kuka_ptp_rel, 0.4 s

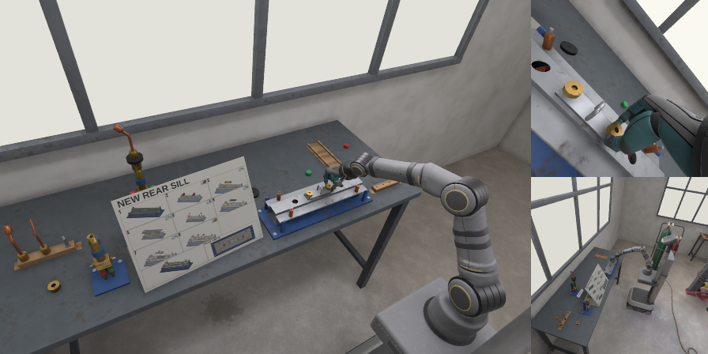R joints 10 31 19 86 -26 29 24, 619 47 94, 0 0 -100, 100 -2 0, 11, tips 13 23 105, 12 56 105, 6 37 53. Torso joints 456. Base. Camera -41 746 960, 63 -39 -67, -48 -88 7

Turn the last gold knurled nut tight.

GRIP(14.5)
SET_thumb({thumb_x -12.2, thumb_y -5.7, thumb_z 1.0})
SET_index({index_x 11.2, index_y 5.7, index_z 1.0})
SET_middle({middle_x 0.0, middle_y 0.0, middle_z 2.0})
